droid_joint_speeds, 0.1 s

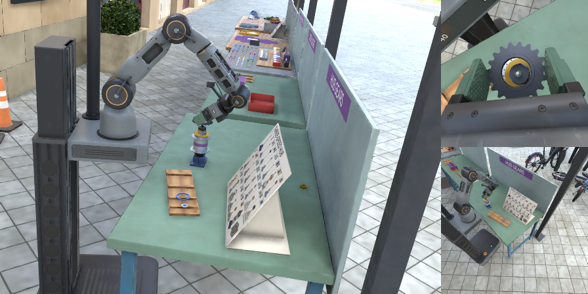R joints 3 31 106 22 89 19, 384 56 1045, -66 40 -64, 52 85 0, 75. Torso joints 578. Base. Camera 227 -1645 1617, 13 92 -37, 99 -10 11

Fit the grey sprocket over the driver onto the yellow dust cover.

[0.00, 0.09, -0.01, 0.00, -0.07, -0.03, 0.27, 0.000, 0.000, 0.000, 0.00]
